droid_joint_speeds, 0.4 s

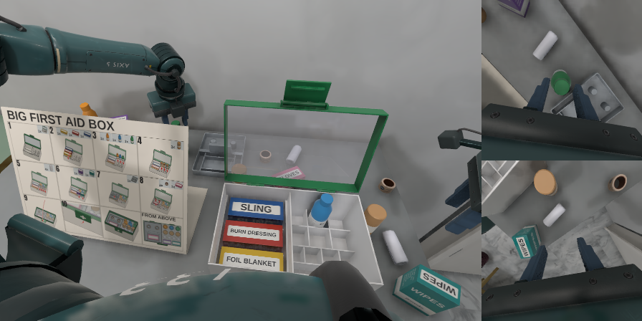R joints 113 51 -124 105 -80 72 -32, 452 -263 172, 0 0 -100, 98 -17 0, 53. L joints 103 52 -124 82 -94 66 -97, 544 399 127, 15 20 -97, 77 -63 -2, 42. Torso joints 426. Base. Head 21 47. Camera 104 28 553, 64 24 -73, 36 -93 0

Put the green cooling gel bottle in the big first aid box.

[0.00, 0.00, 0.00, 0.00, 0.00, 0.00, 0.00, 0.52, -0.01, -0.01, 0.00, -0.01, 0.00, -0.01, 0.00, 0.67, 0.000, 0.000, 0.000, 0.000, 0.00, 0.00]
